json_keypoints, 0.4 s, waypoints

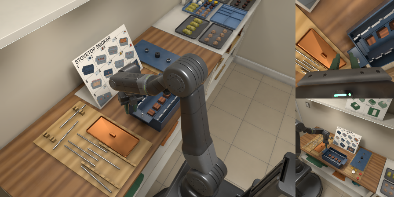R 501 -126 114, -8 5 -100, -56 -83 0, 30. Base. Camera 95 477 1036, 31 -58 -75, -84 -54 7
{"arm": {"points": [510.9, -132.5, 233.5, 515.1, -105.7, 114.0, 487.3, -147.0, 114.1]}, "base": [0.0, 0.0, 0.000]}

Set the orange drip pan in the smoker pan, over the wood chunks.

{"arm": {"points": [528.8, -16.0, 215.0, 529.0, 9.3, 95.0, 524.0, -40.3, 94.9]}, "base": [0.1, 0.1, 0.000]}
